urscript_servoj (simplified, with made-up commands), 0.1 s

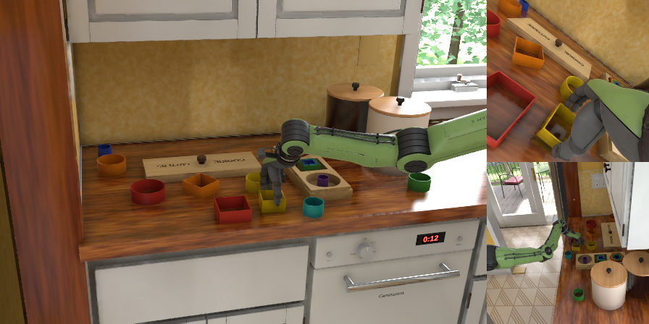R joints 36 46 56 -92 76, 475 -650 39, 0 0 -100, -24 -97 0, 69, tips 15 5 124, 24 90 126, 6 89 126, -10 41 66. Torso joints 750. Base. Camera 1214 501 710, -45 -80 -39, -88 48 2
servoj([0.6346, 0.8047, 0.9820, -1.6125, 1.3188])
rq_move(71)
set_thumb([0.015, 0.005, 0.124])
set_index([0.024, 0.090, 0.126])
set_middle([0.006, 0.089, 0.126])
set_ring([-0.010, 0.041, 0.066])
set_torso([0.750])
set_base([0.000, 0.000, 0.0000])

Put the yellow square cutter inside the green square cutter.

rq_move(95)
set_thumb([0.015, 0.010, 0.124])
set_index([0.024, 0.085, 0.126])
set_middle([0.006, 0.084, 0.126])
set_ring([-0.010, 0.040, 0.065])
set_base([0.000, 0.000, 0.0001])
